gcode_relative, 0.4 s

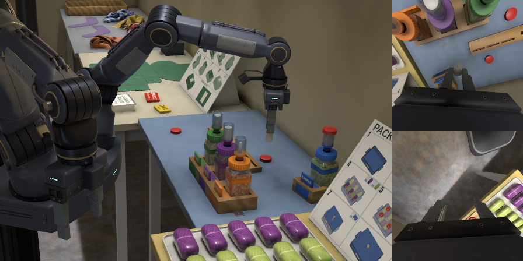R 353 -503 236, 0 0 -100, 24 97 0, 76. L 607 185 178, 0 0 -100, -17 98 0, 20. Base. Camera 727 -1217 742, -22 90 -39, 97 25 3

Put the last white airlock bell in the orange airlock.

T2 G91 G1 X-30.0 Y-74.8 Z51.1 A0.0 B0.0 C0.0 S14.9
